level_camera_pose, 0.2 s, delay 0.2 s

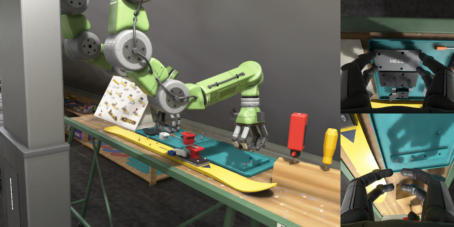R 281 315 952, 7 99 -12, 83 1 56, 14, tips 18 -15 130, 18 15 130, -18 14 130, -18 -15 130. L 2 366 1451, 0 100 0, 65 0 -76, 94, tips 18 55 147, 18 -55 147, -18 -55 147, -18 55 147. Base. Camera 1249, 1 20 98, 100 -4 0
R570579488507599488583501556014t500500500i500500500m500500500r500500500 L500591613500600500565500424094t500500500i500500500m500500500r500500500 B500500500

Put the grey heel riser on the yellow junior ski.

Ri500500501m500500501r500500501 L502592611500600500565500424094i500499500m500499500
